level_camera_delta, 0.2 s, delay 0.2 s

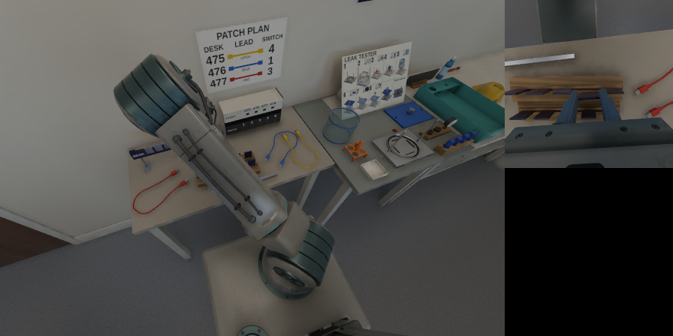R -154 652 478, 6 97 -24, -94 -3 -34, 33. Base. Camera 765, 0 82 57, 100 0 0

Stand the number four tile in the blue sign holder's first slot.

R481443506506443514495 B500500500
